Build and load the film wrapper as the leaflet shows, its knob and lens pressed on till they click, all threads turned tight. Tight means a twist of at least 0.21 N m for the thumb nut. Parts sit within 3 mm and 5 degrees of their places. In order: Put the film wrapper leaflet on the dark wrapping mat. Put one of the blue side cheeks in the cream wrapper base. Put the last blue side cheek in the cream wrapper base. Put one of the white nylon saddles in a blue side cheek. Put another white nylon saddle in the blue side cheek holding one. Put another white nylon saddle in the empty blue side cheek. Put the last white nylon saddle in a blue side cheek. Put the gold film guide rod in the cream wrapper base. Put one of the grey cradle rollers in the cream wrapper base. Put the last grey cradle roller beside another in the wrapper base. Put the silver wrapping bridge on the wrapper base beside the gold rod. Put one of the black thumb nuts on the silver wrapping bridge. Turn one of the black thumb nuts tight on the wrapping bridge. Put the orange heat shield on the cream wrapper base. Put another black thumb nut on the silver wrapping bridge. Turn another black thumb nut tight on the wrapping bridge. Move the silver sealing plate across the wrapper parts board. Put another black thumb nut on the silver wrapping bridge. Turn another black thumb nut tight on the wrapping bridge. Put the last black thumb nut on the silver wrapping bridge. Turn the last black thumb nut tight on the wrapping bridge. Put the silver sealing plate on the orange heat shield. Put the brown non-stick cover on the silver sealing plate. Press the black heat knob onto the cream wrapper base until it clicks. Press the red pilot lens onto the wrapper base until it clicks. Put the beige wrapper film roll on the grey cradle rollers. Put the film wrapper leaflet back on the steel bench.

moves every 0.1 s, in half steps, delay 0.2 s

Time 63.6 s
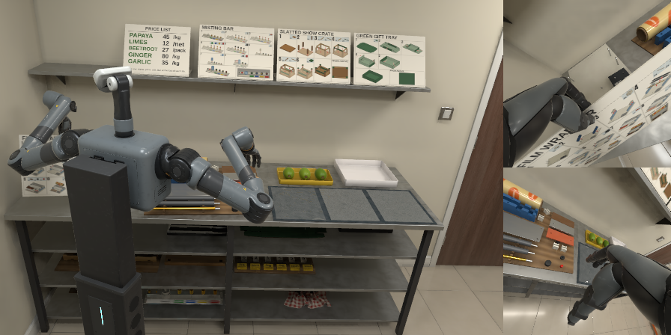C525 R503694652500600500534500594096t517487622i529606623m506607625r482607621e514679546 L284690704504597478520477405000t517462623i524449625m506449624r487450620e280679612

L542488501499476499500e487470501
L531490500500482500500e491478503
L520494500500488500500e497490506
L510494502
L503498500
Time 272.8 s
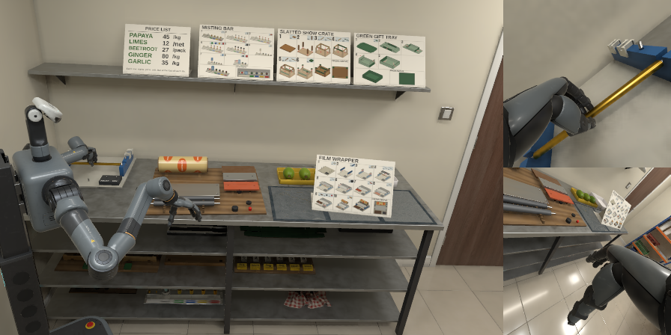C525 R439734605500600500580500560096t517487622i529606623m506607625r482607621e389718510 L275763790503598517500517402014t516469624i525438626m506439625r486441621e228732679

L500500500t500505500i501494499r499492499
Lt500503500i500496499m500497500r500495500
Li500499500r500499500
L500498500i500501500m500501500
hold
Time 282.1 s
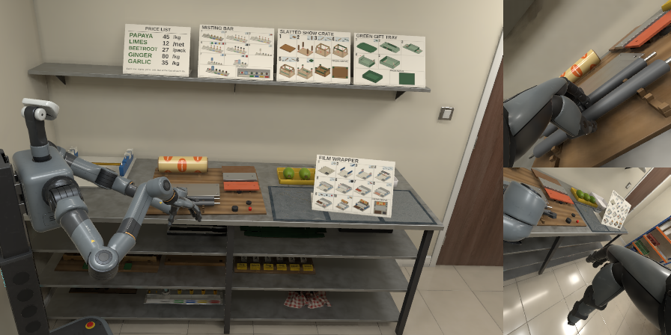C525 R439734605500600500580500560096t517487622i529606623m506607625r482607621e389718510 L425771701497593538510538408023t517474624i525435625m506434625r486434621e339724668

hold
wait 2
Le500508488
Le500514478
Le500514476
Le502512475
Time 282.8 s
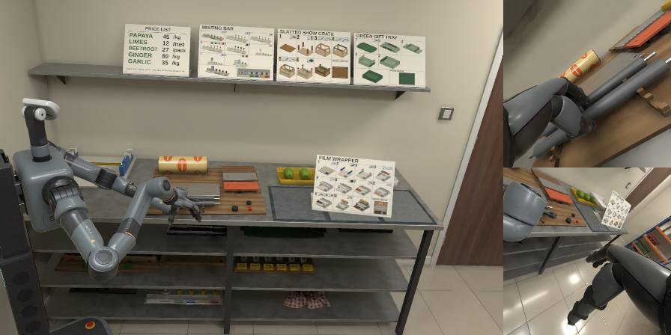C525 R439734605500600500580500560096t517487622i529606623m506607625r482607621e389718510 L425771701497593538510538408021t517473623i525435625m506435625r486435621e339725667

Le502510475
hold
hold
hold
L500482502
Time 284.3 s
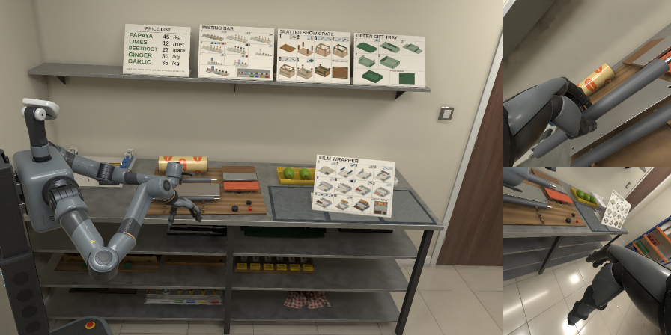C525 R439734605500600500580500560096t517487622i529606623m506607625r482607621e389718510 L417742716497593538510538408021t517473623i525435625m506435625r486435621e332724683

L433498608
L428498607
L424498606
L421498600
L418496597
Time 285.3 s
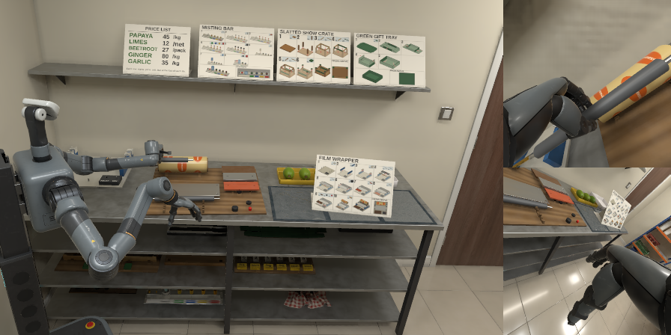C525 R439734605500600500580500560096t517487622i529606623m506607625r482607621e389718510 L378742774497593537508537408021t517473623i525435625m506435625r486435621e295727707

L400498577e429486511
L396496574
L393496573
L390496567500502500500
L388496564
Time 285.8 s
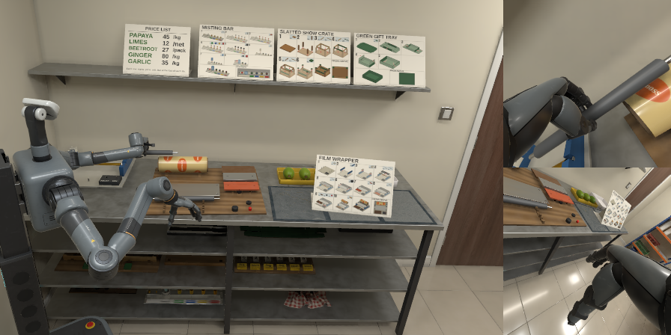C525 R439734605500600500580500560096t517487622i529606623m506607625r482607621e389718510 L351742797497593537508537407021t517473623i525435625m506435625r486435621e276724711

L385496560e433476498
L384496554e436474496
L383496548e439476491
L380496545
L378496543502502502500
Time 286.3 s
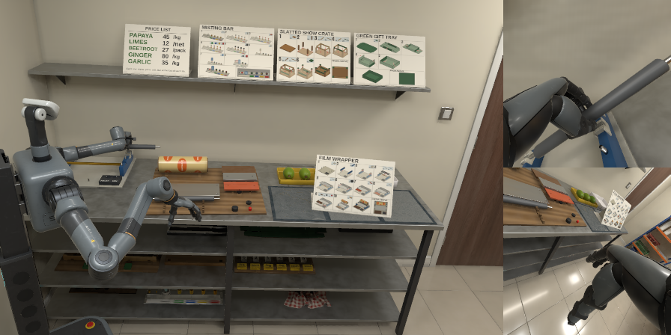C525 R439734605500600500580500560096t517487622i529606623m506607625r482607621e389718510 L320742815498593537507537407021t517473623i525435625m506435625r486435621e258719711

L377496539
L381498536500500500500
L388504533
L415526524e482492493
L446544514
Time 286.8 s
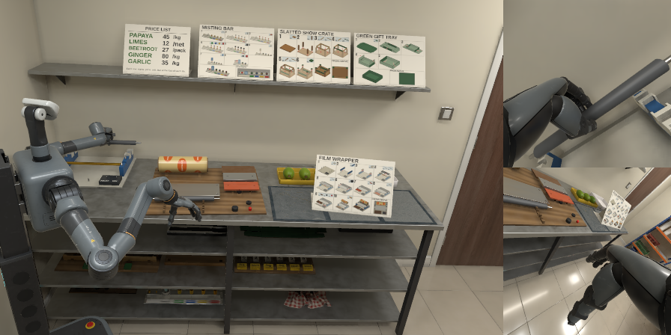C525 R439734605500600500580500560096t517487622i529606623m506607625r482607621e389718510 L287742827498593537506537407021t517473623i525435625m506435625r486435621e245713707

L477544506
L496534501
L502516498
Lt505468488m500512495r500504499
hold
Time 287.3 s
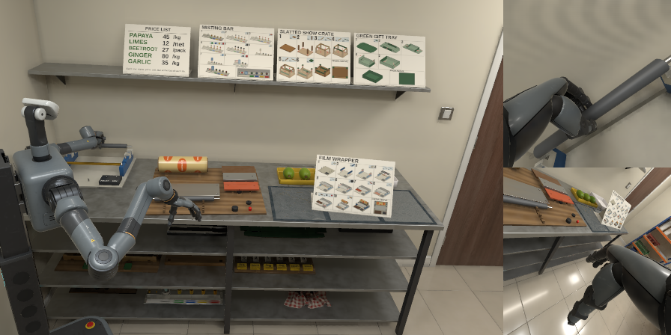C525 R439734605500600500580500560096t517487622i529606623m506607625r482607621e389718510 L274752831498593537506537407021t517473623i525435625m506435625r486435621e244715706

hold
hold
hold
L500496498
hold
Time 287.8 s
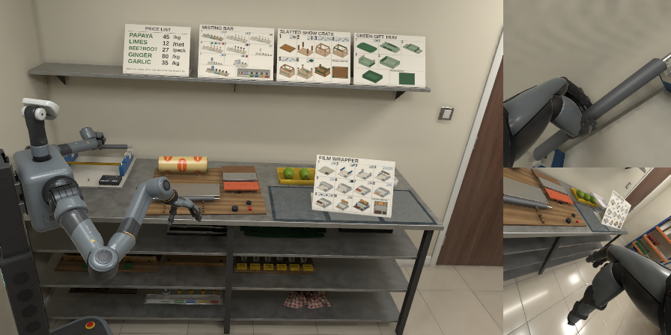C525 R439734605500600500580500560096t517487622i529606623m506607625r482607621e389718510 L274753831498593537506537407021t518473624i525435625m506435625r486436620e244715706

L500494498
hold
L500496498
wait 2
L500500498500504500500
L497502496500506502500
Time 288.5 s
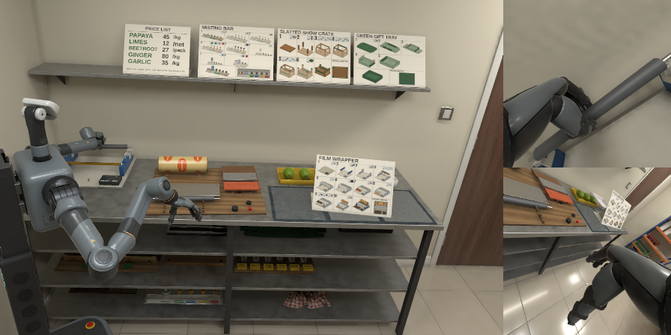C525 R439734605500600500580500560096t517487622i529606623m506607625r482607621e389718510 L274753831498593537506537407021t518473624i525435625m506435625r486436620e244715706

L497502496500504502500
L500500498500504502500t503467488
L500500498
hold
hold
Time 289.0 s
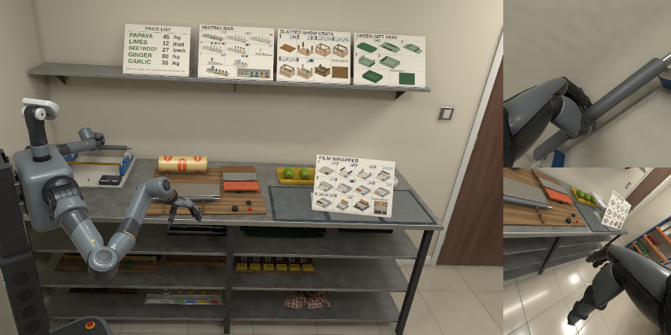C525 R439734605500600500580500560096t517487622i529606623m506607625r482607621e389718510 L274754831498593537502537407021t518473624i525435625m506436625r486436620e243715706

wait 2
L502502498500498498500
L502508498
L502510500
L500508500
L500504498
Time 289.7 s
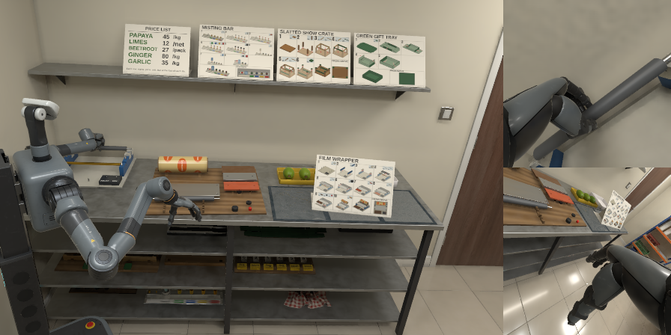C525 R439734605500600500580500560096t517487622i529606623m506607625r482607621e389718510 L274755831498593537503537407021t517474624i525435625m506436625r486436620e243716705

hold
hold
hold
L500502498
L500506498t502467487
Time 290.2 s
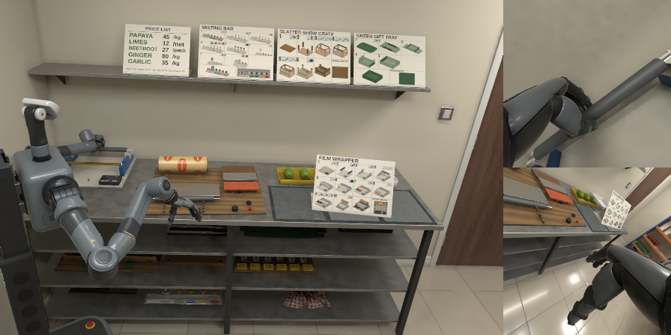C525 R439734605500600500580500560096t517487622i529606623m506607625r482607621e389718510 L274757831498593537503537407021t517473624i525435625m506435625r486436620e244716705

hold
hold
hold
L502496500
L504496499
hold
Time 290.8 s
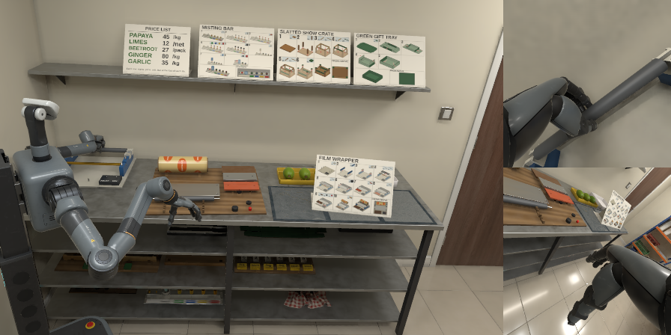C525 R439734605500600500580500560096t517487622i529606623m506607625r482607621e389718510 L274758831498593537503537407021t517473624i525435625m506435625r486436620e244717705

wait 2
Lt501483496i499510497m500506498r500502500
Lt500499500i500501500m500501500r500501500
Lt500501500i500499500m500499500r500499500
Lt500501500i500498500m500498500r500498500
Lt500501500i500498500m500497500r500497500
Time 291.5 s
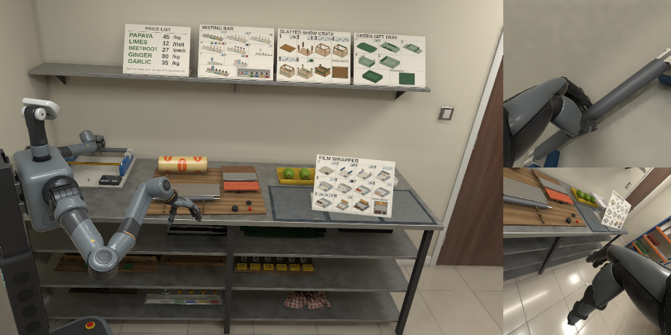C525 R439734605500600500580500560096t517487622i529606623m506607625r482607621e389718510 L274758831498593537503537407023t517475624i525435625m506435625r486436621e244717705

Lt500502500i500497500m500497500r500496500
Lt500506499i501493500m500493500r499493500
Lt500504499i501495499
Lt500502500i500496500
Lt500499500i500499500m500499500
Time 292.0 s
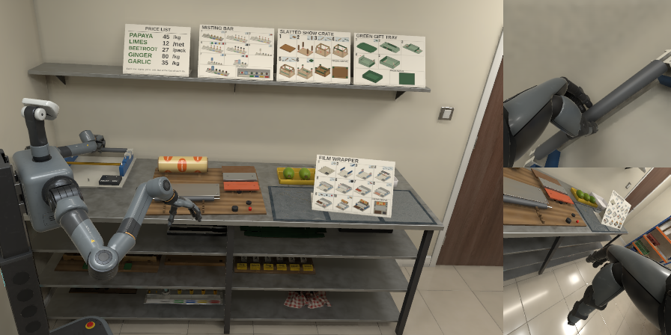C525 R439734605500600500580500560096t517487622i529606623m506607625r482607621e389718510 L274757831498593537503537407031t517478624i526431625m506431625r485431621e244717705

hold
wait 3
L500502500
hold
hold
hold
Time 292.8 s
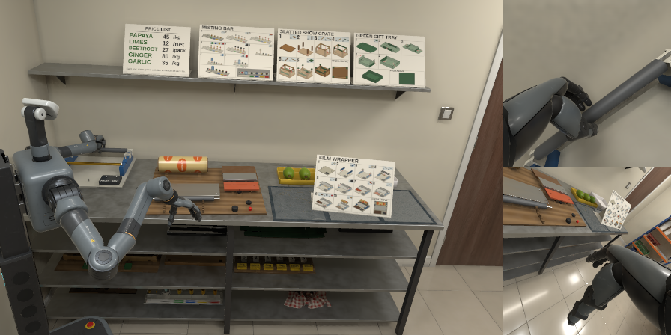C525 R439734605500600500580500560096t517487622i529606623m506607625r482607621e389718510 L274758831498593537503537407036t517480624i526427625m506427625r485427621e244717705

L500482500t500499500
L502462500
L514444497
L532434496
L568446493498498498500e515482517
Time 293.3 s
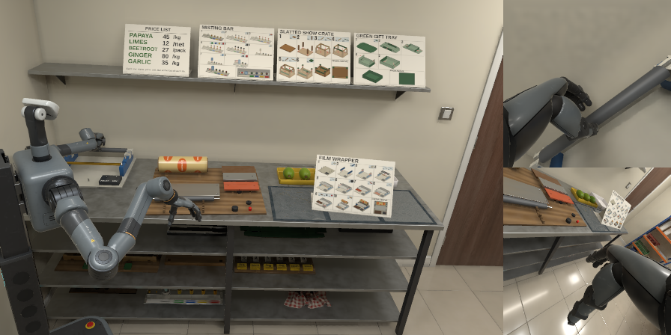C525 R439734605500600500580500560096t517487622i529606623m506607625r482607621e389718510 L275753831498593537503537407036t517479624i526427625m506427625r485427621e243715706

L602466489e537494524
L620486488496498501500
L623496485496498501500
L623500481496500501500
L622500475496500499500
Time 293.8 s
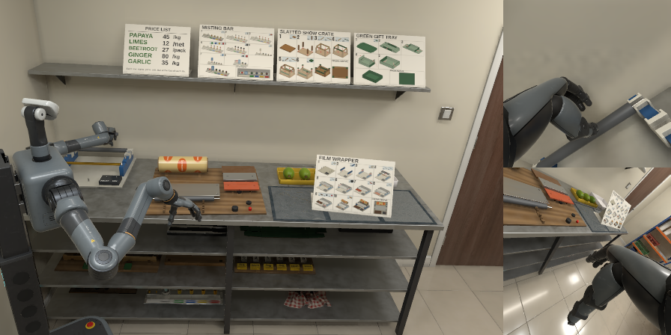C525 R439734605500600500580500560096t517487622i529606623m506607625r482607621e389718510 L298743828498594535505535407035t517479624i526427625m506427625r485427621e250713710

L618500470496498499500
L618500466
L617500460496500501500
L616500454496500499500
L612500449496498499500e565502500
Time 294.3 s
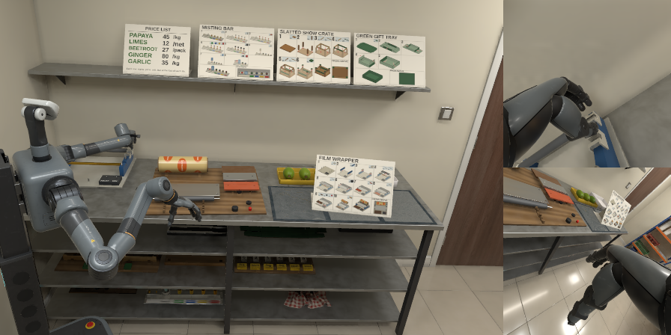C525 R439734605500600500580500560096t517487622i529606623m506607625r482607621e389718510 L331743819498595532506532405035t517479624i526427625m506427625r485427621e270717714

L607500443
L604498438496500501500
L603500432496500499500
L601500428496498499500
L596500425496498499500
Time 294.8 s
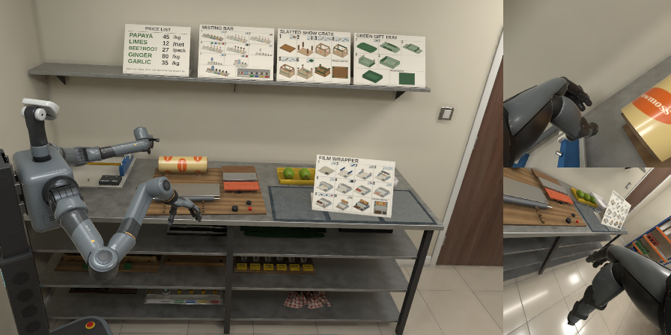C525 R439734605500600500580500560096t517487622i529606623m506607625r482607621e389718510 L360743803498596528507528404035t517479624i526427625m506427625r485427621e288719713

L593500420496498499500
L590500414e559498479
L585500411496500501500e555496478
L579500408496500501500
L576500405496498501500
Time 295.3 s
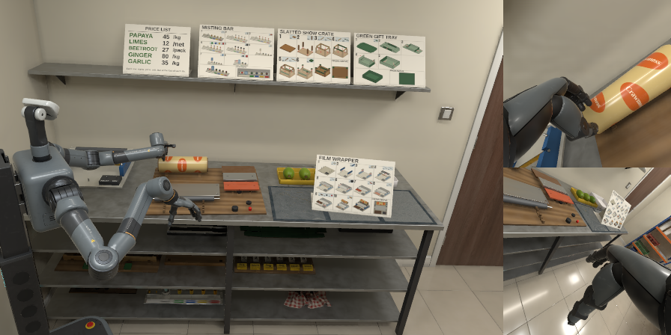C525 R439734605500600500580500560096t517487622i529606623m506607625r482607621e389718510 L386742781498597526509526404035t517479624i526427625m506427625r485427621e306720708

L573500401496498499500
L568500396496500499500
L562500395496500501500
L557498392496498501500e546496461
L555500390496498499500
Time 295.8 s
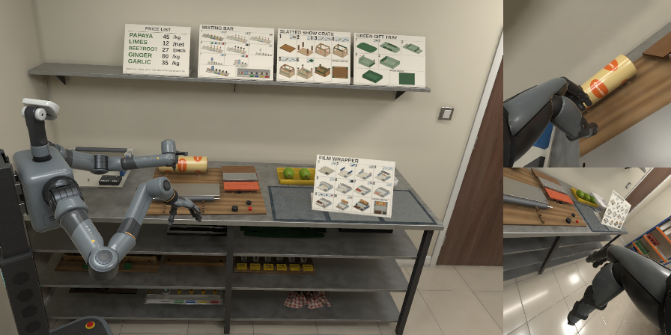C525 R439734605500600500580500560096t517487622i529606623m506607625r482607621e389718510 L405743754498597522510522403035t517479624i526427625m506427625r485427621e320721698

L551500389496498499500
L549504389496498501500
L544522398496500501500
L537542414496500501500
L521560447
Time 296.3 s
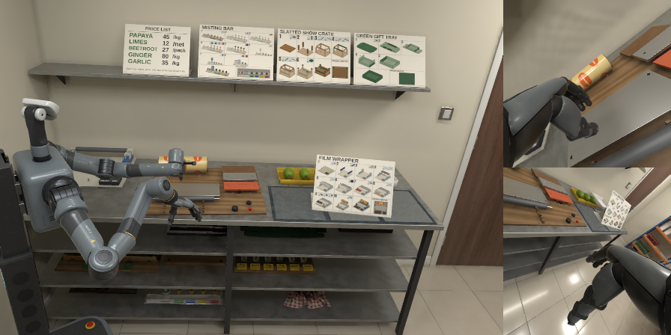C525 R439734605500600500580500560096t517487622i529606623m506607625r482607621e389718510 L419744723498598519511519402035t517479624i526427625m506427625r485427621e333720686

L508566478
L501556496
L500534498
L500516498
hold
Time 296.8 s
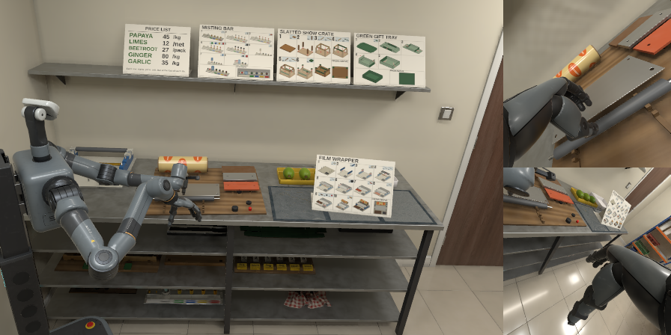C525 R439734605500600500580500560096t517487622i529606623m506607625r482607621e389718510 L423758713497598518511518402035t517479624i526427625m506427625r485427621e336723676

L500500500
hold
L498500502
hold
hold
hold
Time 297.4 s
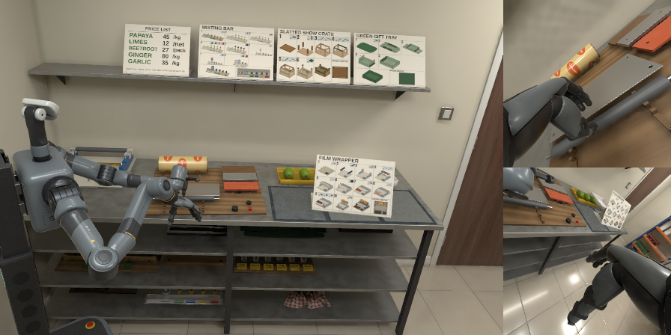C525 R439734605500600500580500560096t517487622i529606623m506607625r482607621e389718510 L423759713498598518511518402035t517479624i526427625m506427625r485427621e336724676

L500514502500500498500
L499528504500502498500
L498538502
L498540502e496506499
L500536500
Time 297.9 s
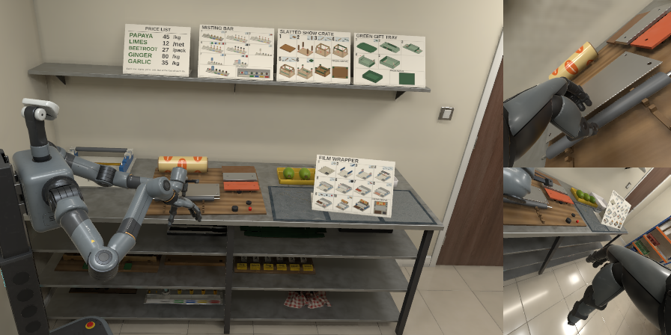C525 R439734605500600500580500560096t517487622i529606623m506607625r482607621e389718510 L423763714498598517511517402035t517479624i526427625m506427625r485427621e336725676

L498526502
L500514500
hold
hold
hold
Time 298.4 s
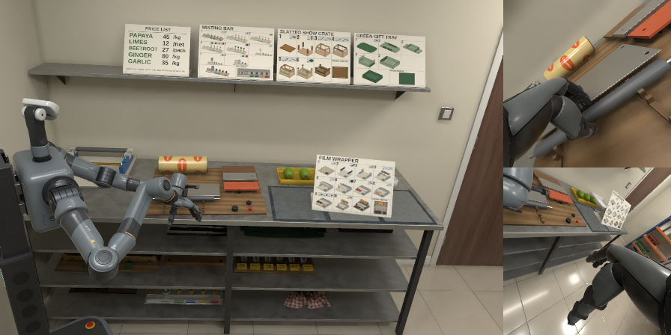C525 R439734605500600500580500560096t517487622i529606623m506607625r482607621e389718510 L423771714499598517511517402035t517479624i526427625m506427625r485427621e335726675

Lt500495500i500505500m500506500r500505500
hold
Lt500495500i500505500m500506500
Lt500501500i500505500m500506500r500504500
Li500505500m500502499r500504500
Li499505500m500501499r500504500
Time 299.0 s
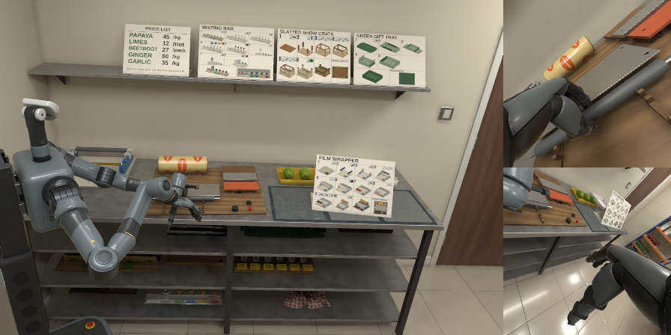C525 R439734605500600500580500560096t517487622i529606623m506607625r482607621e389718510 L423771714499598517511517402026t517475624i525432625m506432625r486432621e335726675

Lt501486497i500505498m500504498r501506500
Lt502474493i499512496m500508498r500506499
Lt503465487i499517493m500511496
Lr500506498
Lt504467487i499518493m500511496
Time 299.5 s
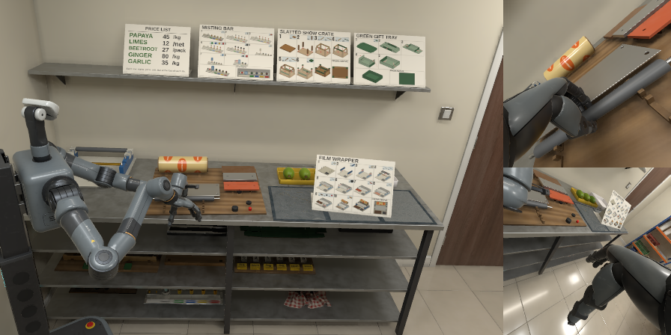C525 R439734605500600500580500560096t517487622i529606623m506607625r482607621e389718510 L423771714499598517510517402022t517474624i525436624m506435625r486436621e335726675

hold
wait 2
L500480500
L500458500
L500430500
L496408503
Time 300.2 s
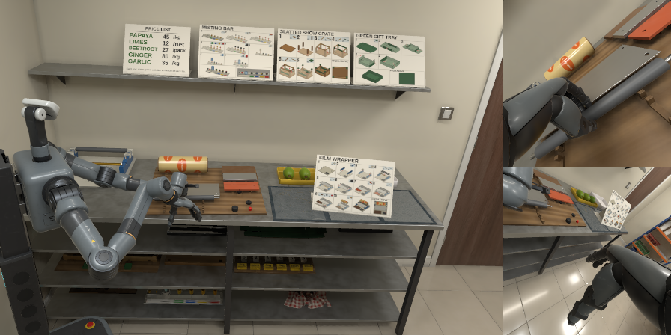C525 R439734605500600500580500560096t517487622i529606623m506607625r482607621e389718510 L423768714498598517510517402021t517474623i525436624m506435625r486436621e335726675

L491394518
L479396542
L463428576e474482556
L448462603
L440486617500502500500
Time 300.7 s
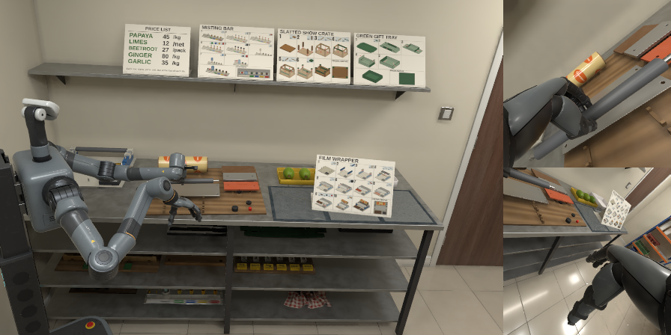C525 R439734605500600500580500560096t517487622i529606623m506607625r482607621e389718510 L420744720499598517510517402021t517474623i525436624m506436625r486436621e335721681

L440496615
L437498611
L431496608
L424496604e441500544
L419498600e439498542
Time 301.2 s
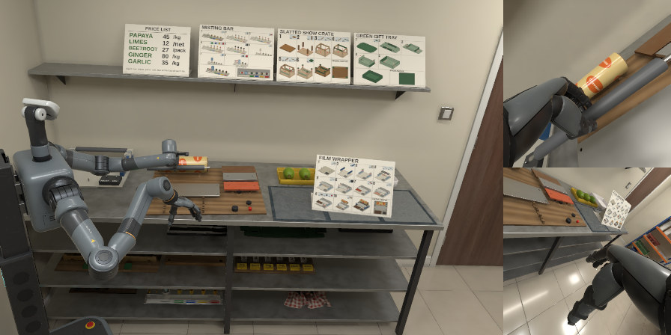C525 R439734605500600500580500560096t517487622i529606623m506607625r482607621e389718510 L404742752499599517510517402021t517474623i525436624m506436625r486436621e322721696

L414498597500502500500e436500536
L410496594e435500532
L406496587e434500529
L401496581e431500525
L396496576e428500519
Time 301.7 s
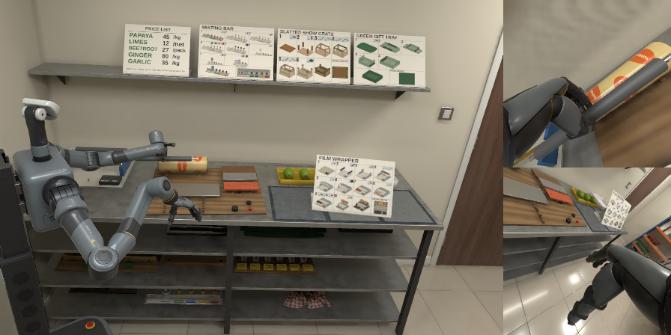C525 R439734605500600500580500560096t517487622i529606623m506607625r482607621e389718510 L382742779499599517509517402021t517474623i525436624m506436625r486436621e306721707

L393496573e430496517
L388496568
L385496560
L384496552502502500500
L381496549
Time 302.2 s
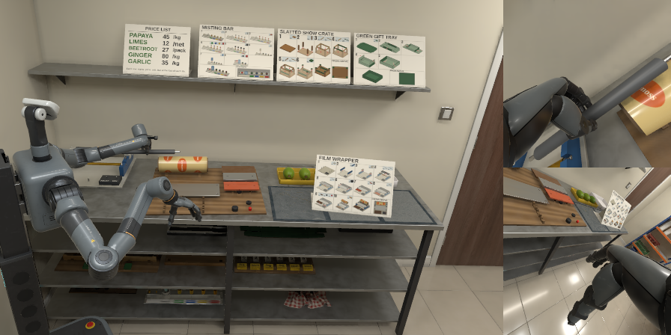C525 R439734605500600500580500560096t517487622i529606623m506607625r482607621e389718510 L353742800499599517509517402021t517474623i525436624m506436625r486436621e287721712

L377496541
L376496535500500500500e420488495
L375496527
L372494522
L370496514
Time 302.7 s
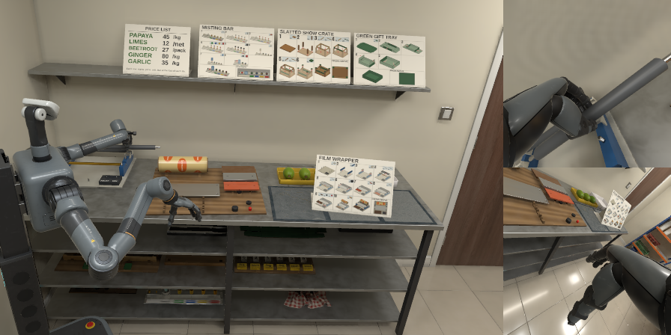C525 R439734605500600500580500560096t517487622i529606623m506607625r482607621e389718510 L320742812499598517507518402021t517474623i525436624m506436625r486436621e266720712

L372496510i499517494m500511495r500507498
L375500507500502502500
L383506505
L411528502
L443544500
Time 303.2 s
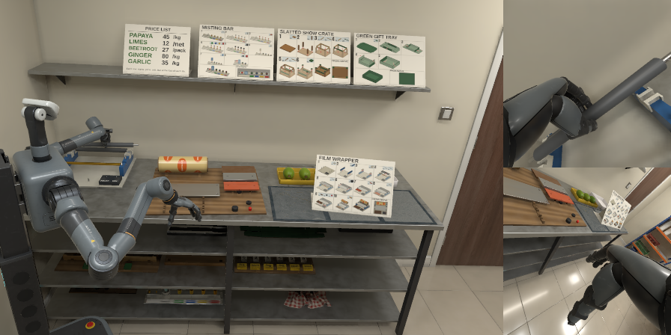C525 R439734605500600500580500560096t517487622i529606623m506607625r482607621e389718510 L286743816499598518506518402021t517474623i525436624m506436624r486437621e245717706

L474546501
L494532499
L502514498e498500498
hold
L500496498
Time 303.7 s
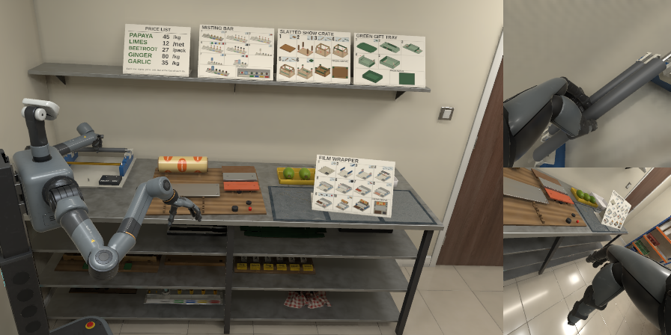C525 R439734605500600500580500560096t517487622i529606623m506607625r482607621e389718510 L275753817499598518506518402021t518474623i525435624m506436624r486437621e240720701

hold
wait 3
Lt502467487
L502494498
hold
L500496498
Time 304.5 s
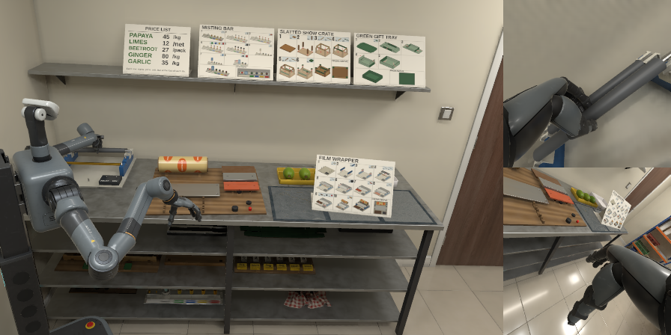C525 R439734605500600500580500560096t517487622i529606623m506607625r482607621e389718510 L275753817499598518506518402021t517474624i525436624m506436624r486437621e240719701

hold
L500496498500500498500
L500498498500502498500
L500502498500506500500
L498504498500506500500
L498504498500506500500
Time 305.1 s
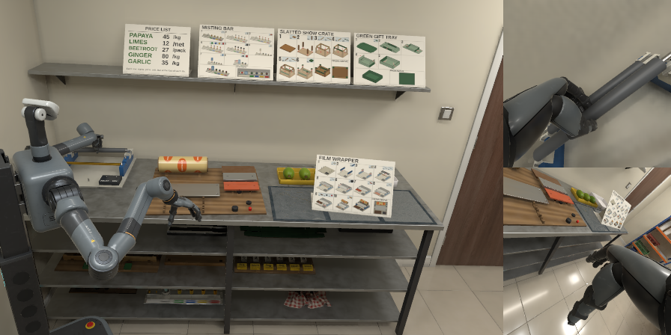C525 R439734605500600500580500560096t517487622i529606623m506607625r482607621e389718510 L275753816500598517506517402021t517474624i525436624m506436624r486437621e239719701

hold
L500500498
hold
hold
hold
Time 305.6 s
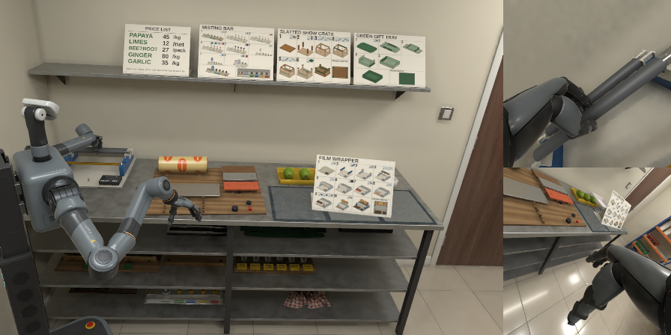C525 R439734605500600500580500560096t517487622i529606623m506607625r482607621e389718510 L275754816500598517502517402021t517474624i525436624m506436624r486437621e239720701

hold
L502502498
L502508498
L502512498
L500510500
hold
L500498498
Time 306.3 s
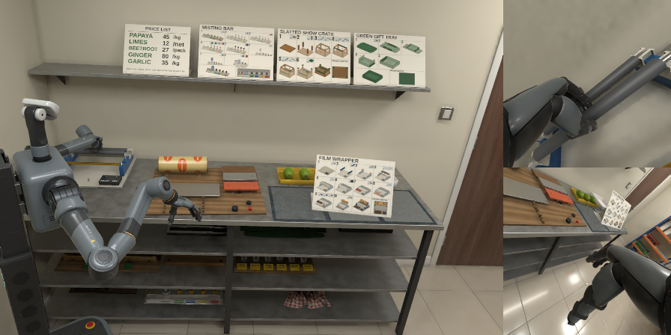C525 R439734605500600500580500560096t517487622i529606623m506607625r482607621e389718510 L275756816500598517502517402021t517474624i525436624m506436624r486437621e239720700

hold
Lt501467487r501507497
hold
L500498498
L500502498
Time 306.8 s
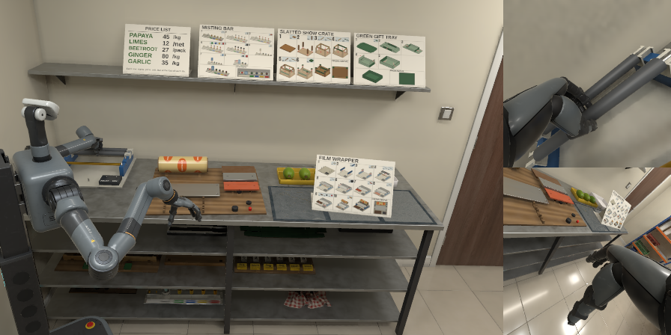C525 R439734605500600500580500560096t517487622i529606623m506607625r482607621e389718510 L275757816500598517502517402021t517474623i525436624m506436624r486437621e239721700

L500504498
L500502498
hold
hold
L500500500t500478493i499511497m500508497r500504498
Lt500495499i500503499m500502499r500501500
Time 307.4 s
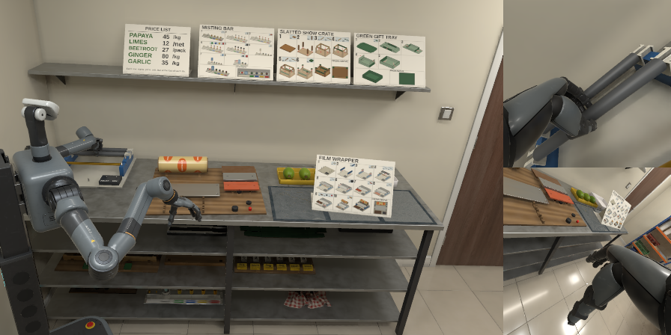C525 R439734605500600500580500560096t517487622i529606623m506607625r482607621e389718510 L275758816500598517502517402021t517474623i525435624m506436624r486437621e239721700

Lt500501500i500499500m500499500r500499500
Lt500501500i500499500m500499500r500499500
Lt500501500i500498500m500498500r500498500
Lt500502500i500498500m500497500r500497500
Lt500506500i501493500m500493500r499492500
Lt500505500
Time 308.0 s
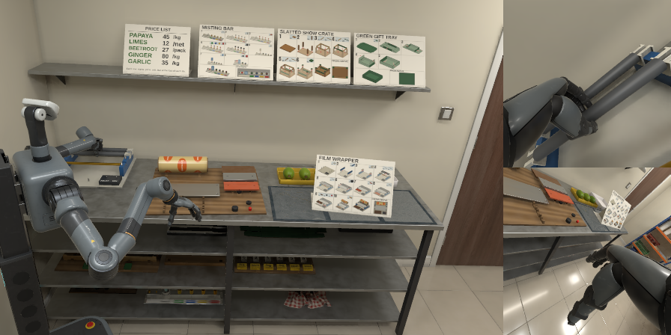C525 R439734605500600500580500560096t517487622i529606623m506607625r482607621e389718510 L275758816500598517502517402026t517476624i525433625m506434625r486435621e240721700

Lt500502500i500496500
hold
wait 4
L500502500
hold
hold
